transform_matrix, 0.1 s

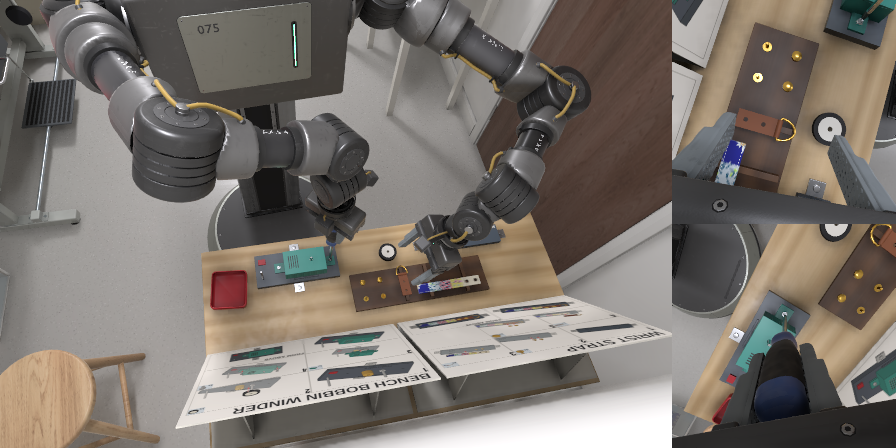R 390 98 176, 0 0 -100, 76 65 0, 29. L 462 266 95, 1 -42 -91, -100 -2 0, 82. Base. Camera 753 -26 1002, -41 15 -90, 24 97 5
right matrix: -0.650 0.760 -0.001 0.390 0.760 0.650 -0.002 0.098 -0.001 -0.002 -1.000 0.176; gripper: 0.029
left matrix: 0.019 -1.000 0.008 0.462 -0.905 -0.021 -0.424 0.266 0.424 0.001 -0.906 0.095; gripper: 0.082
base: 0.000 0.000 0.000

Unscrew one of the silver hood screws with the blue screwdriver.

right matrix: -0.148 0.989 -0.002 0.389 0.989 0.148 -0.001 0.099 -0.001 -0.002 -1.000 0.176; gripper: 0.001
left matrix: 0.019 -1.000 0.008 0.462 -0.905 -0.021 -0.424 0.266 0.424 0.001 -0.905 0.095
